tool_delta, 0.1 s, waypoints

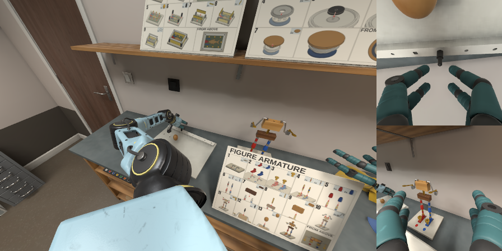R 514 315 245, -10 8 99, 100 0 10, 112, tips 19 -66 131, 19 66 131, -19 66 131, -19 -66 131. L -44 570 731, 43 72 54, -79 1 62, 33, tips 18 24 131, 19 -25 131, -19 -25 131, -19 25 131. Base. Head 72 38. Camera 652, 0 62 78, 100 0 0

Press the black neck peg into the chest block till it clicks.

R500500501499500500500t500500500i500500500m500500500r500500500 L510501512500500500489t500494500i500506500m500505500r500495500 B500500500 E498500
